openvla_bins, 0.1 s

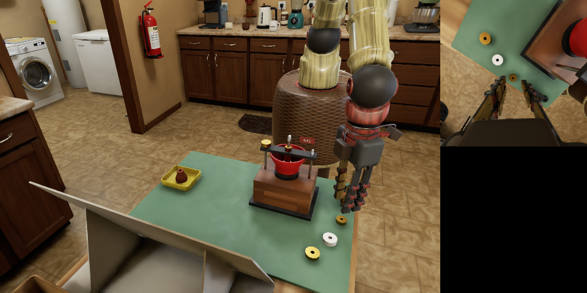R 301 124 678, 5 86 51, -22 -49 84, 37. Camera 1399, -5 -86 -51

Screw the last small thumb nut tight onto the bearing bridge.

129 134 131 127 123 125 71
